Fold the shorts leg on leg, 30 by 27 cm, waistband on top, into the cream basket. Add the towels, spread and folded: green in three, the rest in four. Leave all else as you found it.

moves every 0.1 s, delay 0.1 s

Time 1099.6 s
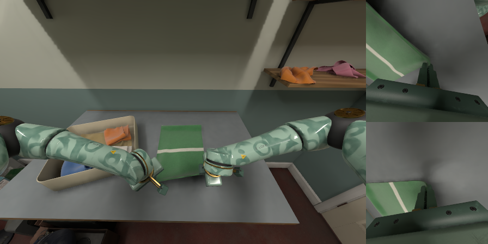C541 R527634314500596529503529404003e593552300 L470633309500596529423519439002e402554295 E500540

R500510472494500500500 L500511473494500500500e500513498
R500505482497500500500 L499505482e493521492
R500502491 L499502490e493519492
R500500497499500500500
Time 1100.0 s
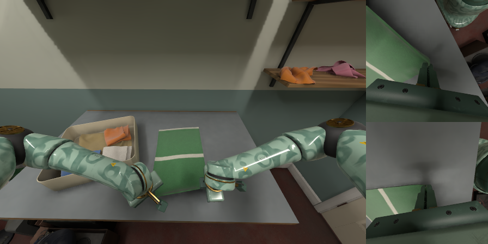C541 R527639302500598522503521402003e593557299 L470638297500598521423513437002e401561294 E500540

hold
hold
hold
R499492502499500500500 L499492503498500500500
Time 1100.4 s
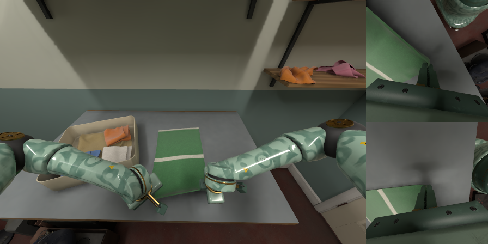C541 R527639302500598521503521402003e593557299 L470638296500598521423513437003e401563293 E500540

R499483506498500500500 L499484508497499500500
R499477512497500500500 L500478513497498500500
R499474517496500500500 L500475517497498500500
R499475520496501500500 L499475521496496500500
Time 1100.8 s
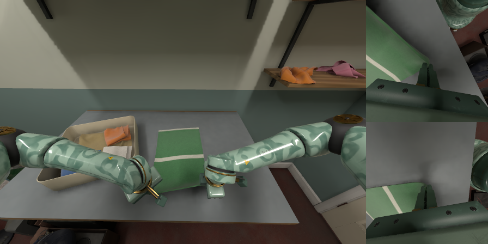C541 R527633305500598519503519402003e594553299 L470633300500598518424511436002e400558293 E500540

R499478523496501500500 L499478524496493499500
R499480526495500500500e499485501 L499481526495491499500
R499482529495500500500e496486502 L499482528495490499500
R499485531496500500500e493490503 L500485529496490499500
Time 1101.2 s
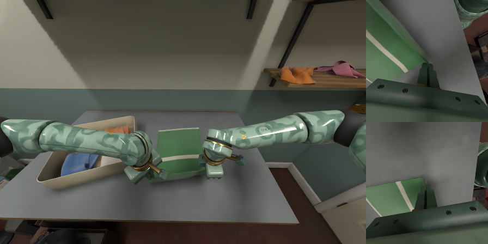C541 R526623315500599512503512401003e595547299 L469623310500599511431508428002e399550294 E500540

R500489532496500500500e491494504 L499489530496490499500
R499495532496500500500 L499496530496490499500
R499501531495500500500 L499501530496489500500
R499506531495500500500 L499506530495489500500
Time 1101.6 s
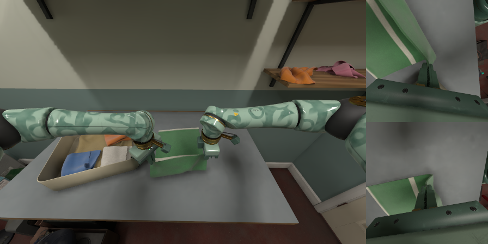C541 R526619329500600505503505400003e591544301 L469619323500600504442503418002e402547296 E500540

R500510532496500500500 L499510530495489500500
R500513531496500500500 L499514528496489500500
R499515529496500500500 L499516527496489500500
R499518527497500500500 L499518525497490500500
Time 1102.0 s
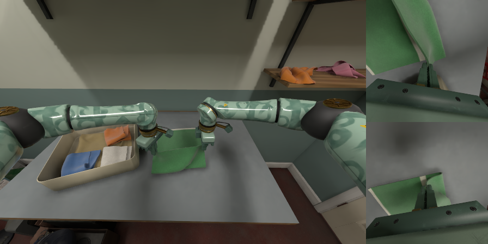C541 R526623342500600496503496400003e582548304 L468623336499600496457496410002e409550299 E500540

R500520525497500500500 L498521523497491501500
R500523522497500500500 L498525520497492501500
R500525520498500500500 L499526518497493501500
R500521515499500499500 L500521513498495501500
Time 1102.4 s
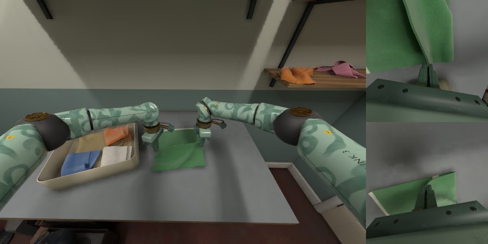C541 R525630352500600491503491400003e569555305 L468631345500600490468491406002e419557302 E500540

R500514508499500499500 L500514508
R500506503 L500507503500500500500
hold
L500500500
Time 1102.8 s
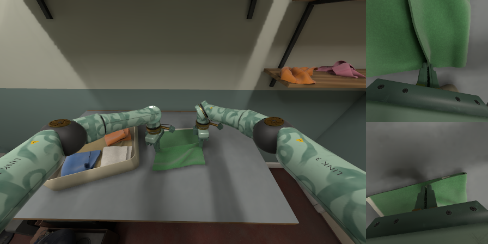C541 R525638358500599488503488401003e559561305 L468639351500599487474488404002e425562303 E500540

hold
hold
R500500499500500500524 L500499499500500500524
hold
L500500500
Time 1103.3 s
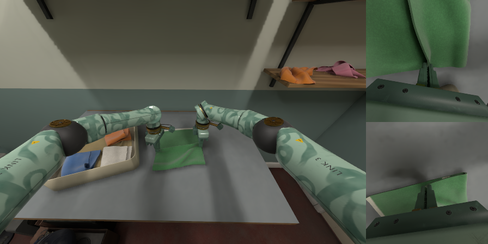C541 R525639358500599488503488401011e559561305 L468639351500599487473488404011e426562303 E500540

hold
hold
hold
R500499500 L500499500501500500500
R501500504502500500500 L500499504503500500500
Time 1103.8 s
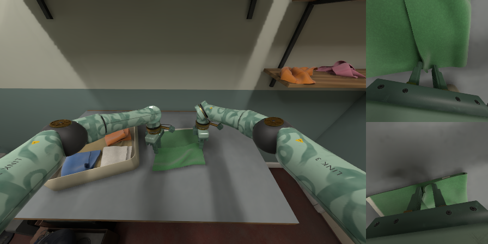C541 R525639358500599488503488401027e559561305 L468639351500599487473488404026e426562303 E500540

R501499508504501501500 L500497508506500500500
R501493509505501501500 L499492510506500500500
R501486508504500500500 L498486509504500500500
R500481505 L498481505
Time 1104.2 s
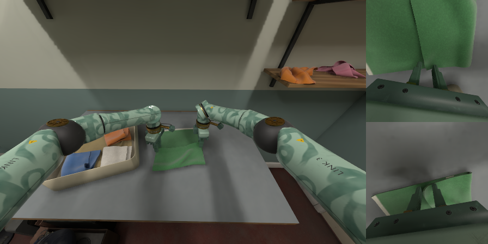C541 R526638360499600492502492400027e560560305 L468638353500600493473493404026e424561303 E500540

R500479502 L499479501
R500478500 L499478500
R500479499 L499479499
R499479500 L499479500
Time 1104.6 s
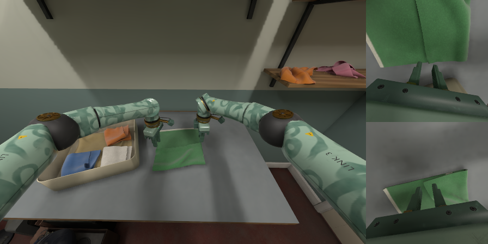C541 R526629362500600495503495400027e562555306 L467629355500600495473495404026e422556303 E500540

R499480499 L499480499
R499484499 L499484499
R500490499 L499489499
R500495500
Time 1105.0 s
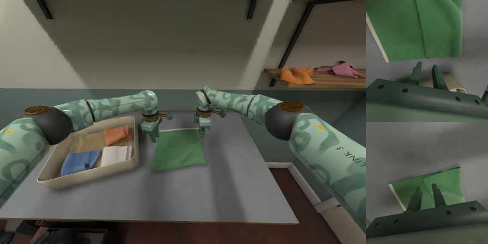C541 R525622362500600495503495400027e564550306 L466622355500600495473495404026e421551303 E500540

L500498500
hold
hold
R500499499
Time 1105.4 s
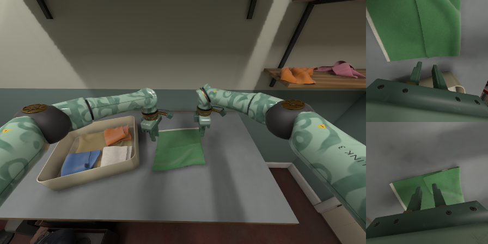C541 R525620363500600494503494400027e564549306 L466620355500600495473495404026e420551303 E500540

B501500500
B504501500
B508501500
B510501500
B513502500
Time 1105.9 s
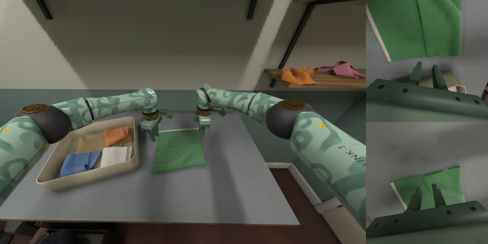C541 R525620363500600495503495400027e564549307 L466619356500600495473495404026e421551304 E500540

B515503499
B517503499
B519503500
B520504500
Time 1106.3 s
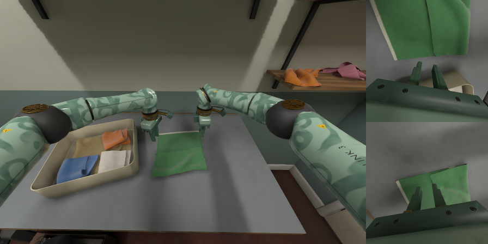C541 R525620363500600494503495400027e564549307 L466620355500600495473495404026e420551304 E500540

B520504499
B521504499
B521504499
B520503499
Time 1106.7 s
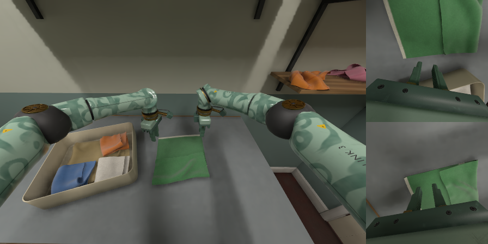C541 R525620363500600494503495400027e564549306 L466620355500600495473495404026e420551303 E500540

B519503500
B517503500
B515503500
B513502500
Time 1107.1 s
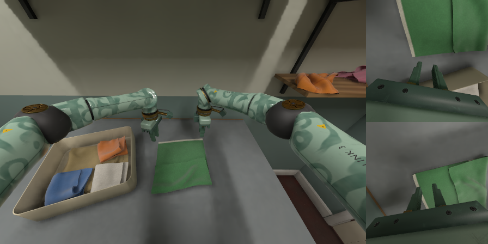C541 R525620362500600494503494400027e564549307 L466620355500600495473495404026e420551304 E500540

B510502499
B507501499
B504501500
hold
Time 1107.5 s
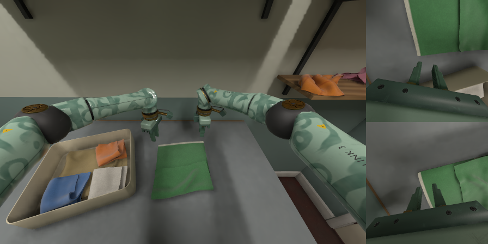C541 R525620362500600494503494400027e564549306 L466620355500600495473495404026e421551303 E500540

hold
hold
hold
hold
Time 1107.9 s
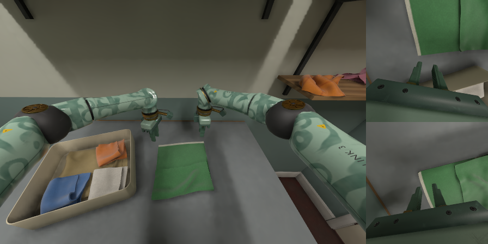C541 R525620362500600494503494400027e564549306 L466620355500600495473495404026e420551303 E500540

hold
R500499499500500500518 L500499500500504500519
R500500500 L500500500500509500500
L501501500501514499500
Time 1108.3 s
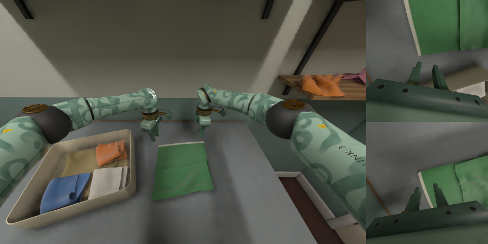C541 R525620362500600494503494400045e564549306 L466620356500600495469495405043e421551303 E500540

R500501500501500500500 L501501500501517499500
R501501500 L501500500500518499500
R501501500501499500500 L501500501500518500500
R501501500 L500502501501518500500
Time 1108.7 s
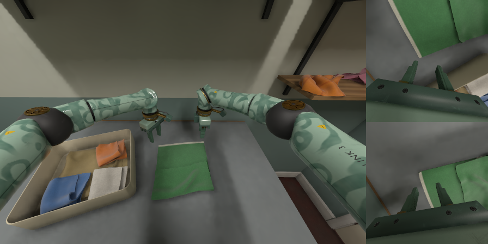C541 R525620363500600495503495400045e564549306 L467620356500600495449496414045e421552303 E500540

R500501500 L500502501501518499500
R500501500 L501501500501518499500
R500501500 L501501500501518499500
R501502500501499500500 L501502501500518499500
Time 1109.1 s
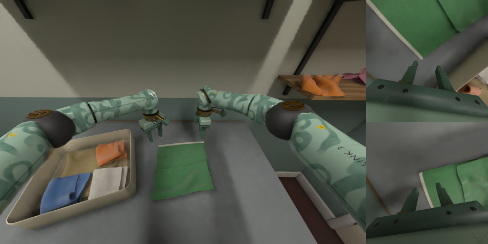C541 R526621363500600496503496400045e564550306 L467621356499600496428497431045e421554303 E500540

R501502500 L501502501500518500500
R501502500 L501502500501518500500
R500502500 L501502500501518499500
R500502500501500500500 L500502501501517499500
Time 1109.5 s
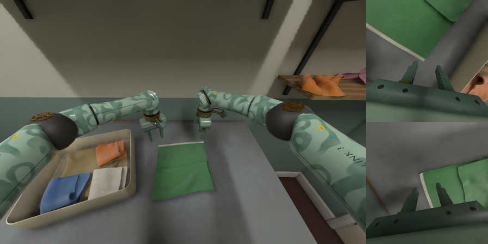C541 R526622363500600496504496400045e564550306 L467622357499600497411498454045e422556303 E500540

R500502501 L500502501501517499500
R501502501 L501502501501518500500
R500502500501499500500 L501502500500518500500
R500502500 L501503500500518499500
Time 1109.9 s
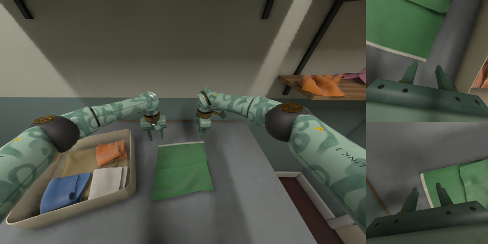C541 R526623364500600497505497400045e564551306 L468623357499600498401499483045e422558303 E500540

R501502500 L501503501501518499500
R501502500 L501503501501518500500
R501503500 L501502501501518500500
R501503500 L501502500500518500500
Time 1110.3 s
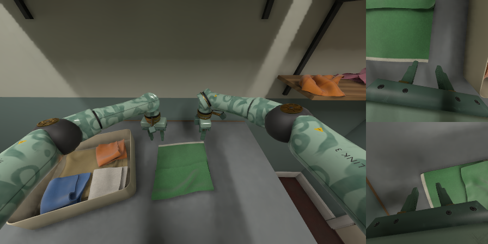C541 R526625364500600498505498400045e564552306 L468625358500600498401500511045e423560302 E500540

R500502500501500500500 L500503500500518500500
R500502500 L501503501501518500500
R501502500 L502502501501518499500
R501503500 L501502501500518499500
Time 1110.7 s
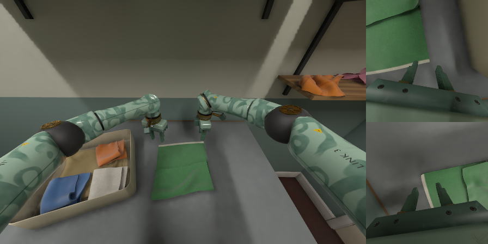C541 R526626364500600499505499400045e564553306 L468626358500600499407500537045e424562302 E500540

R501503500 L500503501500518500500
R501503501 L501504500501518500500
R501504501 L502504500501518500500
R500504500501500500500 L501504501501518500500
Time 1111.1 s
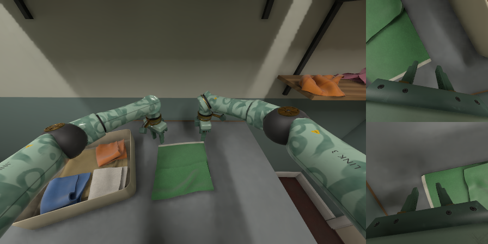C541 R527628365500600499505499400045e564554306 L469628359500600499421501562045e425564302 E500540

R501504500 L501504501501518500500
R501505500 L501505500501517500500
R500506499 L501506501500517500500
R500506500 L501506501500518500500
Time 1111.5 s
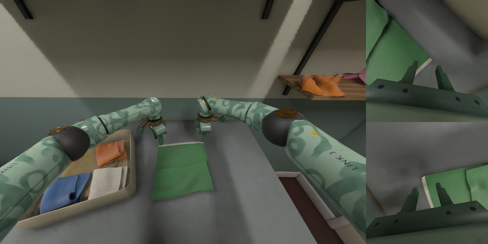C541 R527630365500600499505499400045e564555306 L469630359500600500441500580045e426566302 E500540

R501506500 L501506500501518500500
R500508499 L500508500501518500500
R500510499 L500510500501518500500
R500514500 L501514500500518500500e505505499
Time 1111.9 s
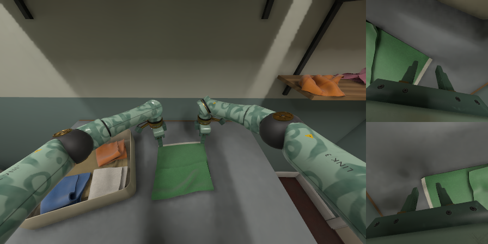C541 R527634365500600499505499400045e563557306 L470634360500600500465500594045e427568301 E500540

R500516500501500500500 L501517500500517500500e506505499
R500514500 L501514500500513500500
R500508500 L500509500500509500500
R500504499
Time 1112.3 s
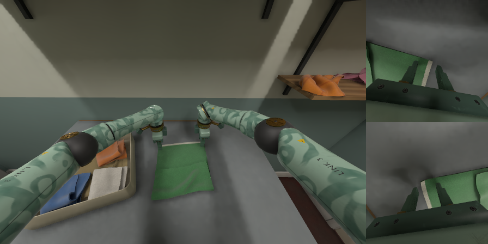C541 R527639365500600500505500400045e560561305 L470639360500600499486501599045e430571301 E500540

L500501500501501500500
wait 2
L500499499
hold
R499499500
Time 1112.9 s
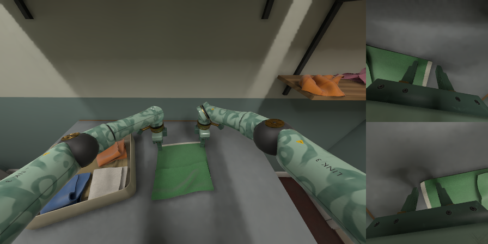C541 R527641365500600500505500400045e560562305 L470641360500600500490500599045e430571301 E500540

hold
hold
hold
R500500500 L500500499
R500501500 L500501499
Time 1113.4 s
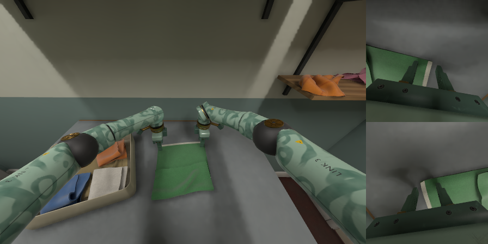C541 R527641365500600500505500400045e560562305 L470641360500600500490500599045e430571301 E500540

R500502499 L500503500
R500502499 L500503500
R500502500 L500503499
R500502500 L500503499
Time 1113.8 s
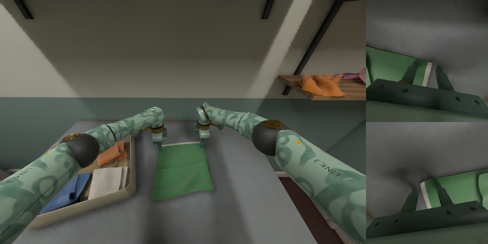C541 R527641365500600500505500400045e559563304 L470642360500600500490500599045e431572301 E500540

R500502499 L500503499
R500502499 L500503499
R500503500 L500504499
R500503500 L500503499
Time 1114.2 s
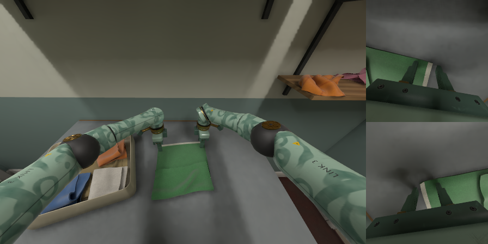C541 R527643365500600500505500400045e558564304 L470643360500600500490500599045e431572301 E500540

R500503500
hold
hold
hold
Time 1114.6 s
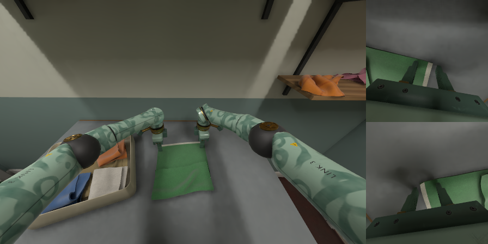C541 R527643365500600500505500400045e557564304 L470643360500600500490500599045e431573301 E500540

R500502500500500500460 L500503499500500500460
R500502500500500500460 L500503499500500500460
R500502501501499499490 L499502501501500500472
R500503502501499499495
